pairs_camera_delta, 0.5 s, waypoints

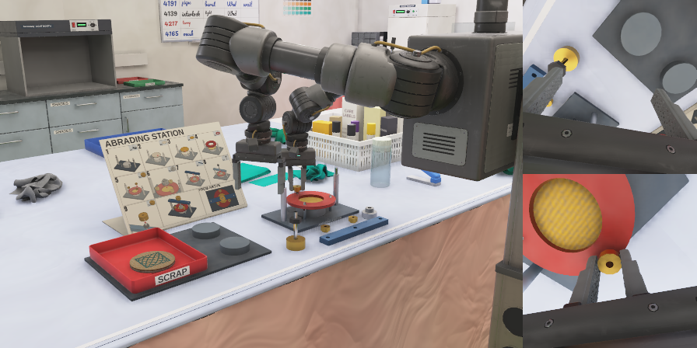R 113 40 1727, 2 96 27, -100 3 -5, 26. L -6 34 1427, 1 96 28, -93 -9 36, 110. Base. Camera 596, -2 -96 -28

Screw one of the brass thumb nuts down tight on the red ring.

R: position x=+0 y=+3 z=+1 rotation rx=+0.5 ry=+11.8 rz=+3.3 grip=-12 | L: position x=+0 y=+0 z=+0 | base forward=+0 left=+0 turn_left=+0.0
